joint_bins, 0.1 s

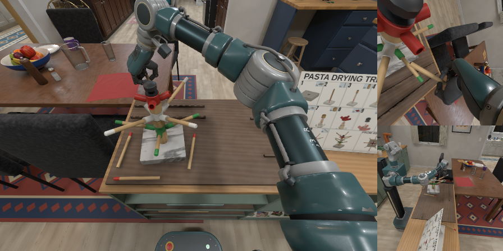R joints 96 2 -78 58 98 -80 -63, 613 148 221, 37 -15 -92, -35 89 -29, 1, tips 18 35 106, 19 57 107, 7 45 62, -10 42 56, -22 41 51. Torso joints 617. Base. Head 0 50. Camera 132 -1 534, 64 0 -77, 0 -100 0

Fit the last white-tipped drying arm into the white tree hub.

129 126 130 135 130 131 117 0 128 128 128 128 128 128 128 128 128 128 128 128 128 128 128 127 128 128 128 128 128
